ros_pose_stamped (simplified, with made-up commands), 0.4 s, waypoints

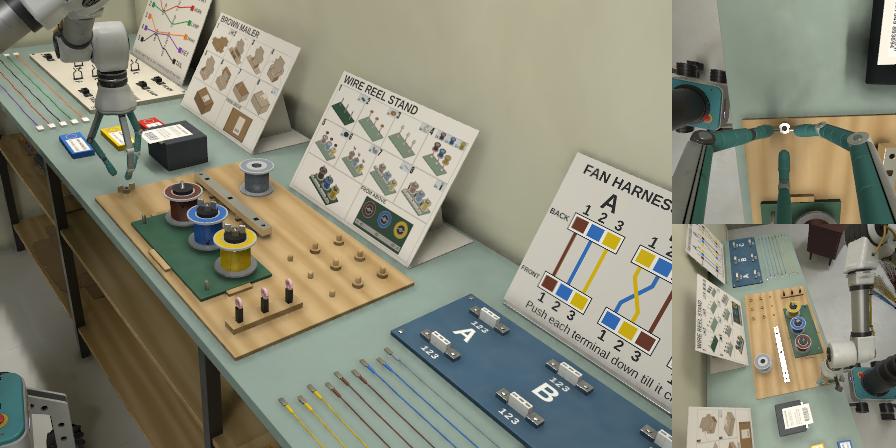R 442 123 63, 0 0 -100, 94 -33 0, 31, tips 0 -22 200, 19 11 200, -19 11 200. Base. Camera 295 -1312 747, 37 78 -50, 91 -40 5
pose: {position: {x: 0.4420, y: 0.1233, z: 0.0632}, orientation: {x: 0.815, y: 0.580, z: 0.000, w: 0.001}}
gripper: {position: 0.0308}
thumb: {thumb_x: 0.0000, thumb_y: -0.0219, thumb_z: 0.1997}
index: {index_x: 0.0185, index_y: 0.0108, index_z: 0.1998}
middle: {middle_x: -0.0190, middle_y: 0.0113, middle_z: 0.1999}
base: {forward: 0.0000, left: 0.0000, turn_left: 0.000}

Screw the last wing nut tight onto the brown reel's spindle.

pose: {position: {x: 0.4434, y: 0.1233, z: 0.0282}, orientation: {x: 0.807, y: 0.590, z: 0.001, w: -0.003}}
gripper: {position: 0.0302}
thumb: {thumb_x: 0.0000, thumb_y: -0.0221, thumb_z: 0.1997}
index: {index_x: 0.0188, index_y: 0.0111, index_z: 0.1999}
middle: {middle_x: -0.0184, middle_y: 0.0106, middle_z: 0.1994}
